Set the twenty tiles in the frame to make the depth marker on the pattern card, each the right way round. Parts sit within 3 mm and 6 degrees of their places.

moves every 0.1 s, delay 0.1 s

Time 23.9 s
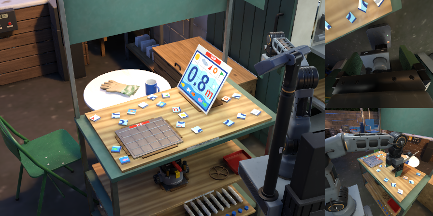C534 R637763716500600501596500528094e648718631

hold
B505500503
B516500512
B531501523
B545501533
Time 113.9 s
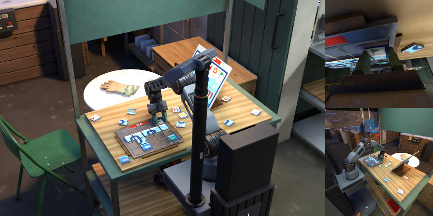C534 R498837715522588459588500547045e526748674

hold
R500500500500500500517
hold
hold
hold
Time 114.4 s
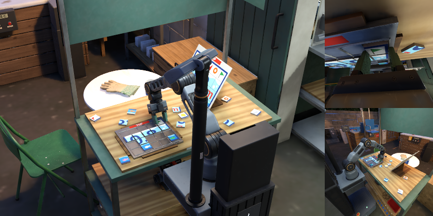C534 R498837715521589459589500547052e526748674

hold
hold
R500495500
R500486500
R504479506502502501500
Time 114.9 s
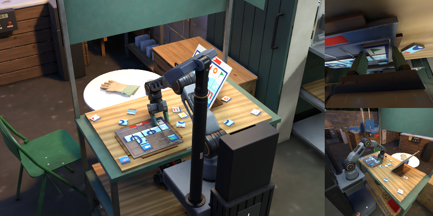C534 R498836715521588459589500547062e526748674

R511480518506505503500
R518485531510508504500
R523493539513511505500
R525499543515512506500
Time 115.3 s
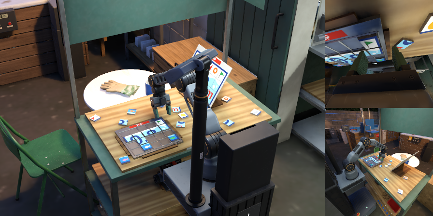C534 R504828724514593467592500539062e533744674

R526502544516512506500
R526504544516512504500
R525508543517511503500
R521513537515509503500
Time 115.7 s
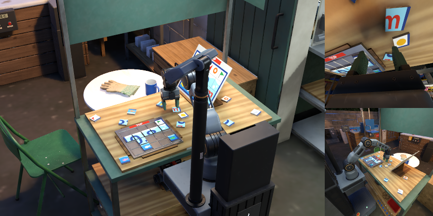C534 R515829743503599487598500522062e540744677

R516518527510507502500
R509516516506504501500
R503509507503502500500
R500502501
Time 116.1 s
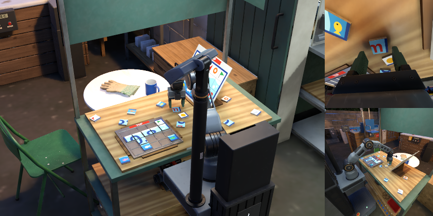C534 R520835752500600499599500513062e542747680

hold
hold
hold
R501500500
R501501499
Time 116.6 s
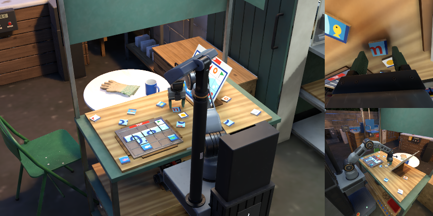C534 R520835753500600500599500513062e542747680

hold
hold
hold
R499509501500499500500
R499517501
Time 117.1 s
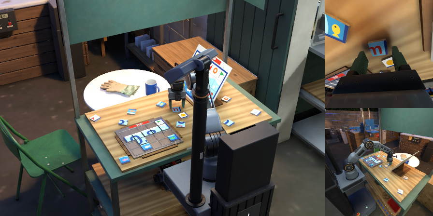C534 R521836752500600500599500513062e542747680

R499516501
R500510500
R500504500
hold
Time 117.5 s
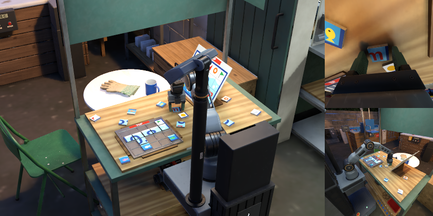C534 R520841753500600500599500514062e542749682

R499500500
hold
R500500500500500500474
hold
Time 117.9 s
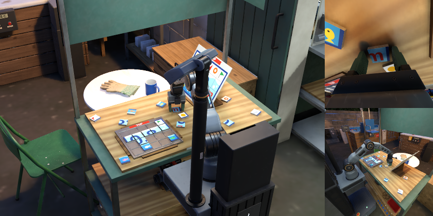C534 R520842753500600500599500514062e541750682

hold
hold
hold
hold
hold
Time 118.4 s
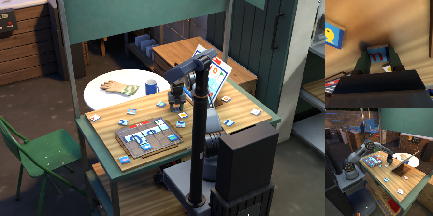C534 R520842753500600500599500514046e541750682

hold
R500498500
R500486500
R499474498500499500500
R498471485500497500500
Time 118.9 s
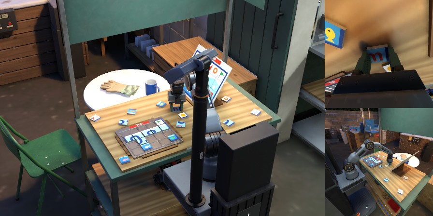C534 R520840753500600500599500514045e542749681

R494476470500495500500
R491482457500493500500
R490488451500491500500
R490494447499491500500
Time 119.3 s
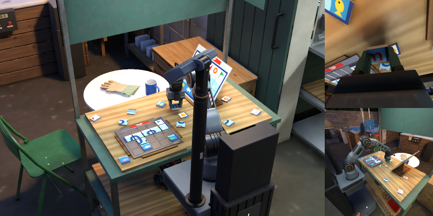C534 R518829742500600501598500520045e542738671

R490497446499491500500
R490500447499491500500
R490502447499491500500
R490505447500491500500
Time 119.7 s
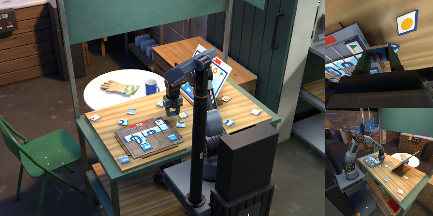C534 R514828720500600501594500533045e543728657

R490507449500491500500
R492512459499493500500
R494516472499495500500
R497512486
